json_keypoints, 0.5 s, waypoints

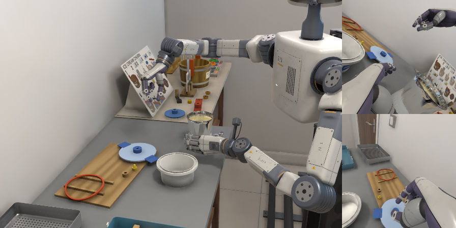R 561 -229 251, 1 38 -93, 99 11 5, 7, tips 15 31 124, 15 62 126, 6 44 75, -10 40 66, -21 39 60. L 377 -169 92, -11 -97 -20, -99 11 -1, 96, tips 15 25 116, 21 -118 116, 4 -119 118, -13 -120 114, -28 -117 93. Base. Camera 843 1175 799, -22 -89 -40, -97 25 -3
{"right": {"points": [559.9, -274.3, 362.3, 547.3, -230.5, 250.5, 573.9, -227.6, 251.8], "thumb": [15.2, 31.2, 124.2], "index": [15.3, 62.0, 125.5], "middle": [6.4, 44.0, 74.8], "ring": [-10.1, 39.7, 65.9], "little": [-21.4, 39.2, 59.6]}, "left": {"points": [390.5, -52.3, 116.2, 319.6, -162.5, 91.9, 434.9, -175.7, 92.5], "thumb": [15.2, 25.3, 115.6], "index": [21.1, -118.5, 116.3], "middle": [3.9, -119.1, 117.6], "ring": [-12.6, -120.2, 113.7], "little": [-28.1, -116.7, 92.7]}, "base": [0.0, 0.0, 0.000]}

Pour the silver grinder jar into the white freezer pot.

{"right": {"points": [559.4, -275.0, 362.2, 546.7, -231.1, 250.4, 573.7, -228.2, 251.8], "thumb": [14.9, 31.0, 124.0], "index": [15.1, 62.5, 125.6], "middle": [6.4, 43.9, 74.8], "ring": [-10.2, 39.8, 65.9], "little": [-20.7, 39.1, 59.8]}, "left": {"points": [389.1, -68.0, 113.7, 317.7, -177.7, 88.4, 432.9, -191.5, 89.3], "thumb": [15.2, 21.3, 118.2], "index": [21.1, -113.5, 119.3], "middle": [3.9, -114.1, 120.6], "ring": [-12.6, -114.2, 117.7], "little": [-28.1, -111.7, 96.7]}}
